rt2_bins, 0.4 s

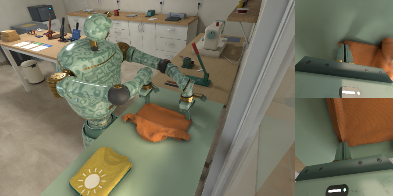R 377 116 829, 0 8 -100, 1 -100 -8, 2. L 657 100 827, 16 -1 -99, -4 -100 0, 3. Base. Camera 836 -614 1492, -43 68 -59, 86 51 -4

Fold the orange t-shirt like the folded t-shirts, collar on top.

0 127 148 128 140 129 128 255 129 150 128 128 128 128 255 128 128 128
